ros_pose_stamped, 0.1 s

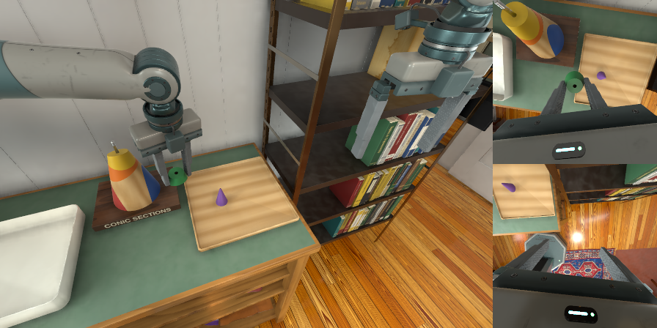R 466 -338 310, 0 -1 -100, 0 -100 1, 128. L 584 102 177, 13 9 -99, 48 -88 -2, 46. Base. Camera 165 -13 577, 73 -10 -67, -14 -99 0
right_pose: {position: {x: 0.4657, y: -0.3380, z: 0.3095}, orientation: {x: 1.000, y: -0.002, z: 0.000, w: 0.003}}
right_gripper: {position: 0.1280}
left_pose: {position: {x: 0.5840, y: 0.1019, z: 0.1774}, orientation: {x: -0.966, y: -0.246, z: -0.072, w: 0.026}}
left_gripper: {position: 0.0464}
base: {forward: 0.0000, left: 0.0000, turn_left: 0.000}

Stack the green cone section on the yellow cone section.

right_pose: {position: {x: 0.4656, y: -0.3384, z: 0.3094}, orientation: {x: 1.000, y: -0.002, z: 0.000, w: 0.003}}
left_pose: {position: {x: 0.6103, y: 0.1463, z: 0.2177}, orientation: {x: -0.981, y: -0.187, z: -0.051, w: 0.015}}
left_gripper: {position: 0.0411}
base: {forward: 0.0000, left: -0.0001, turn_left: 0.000}
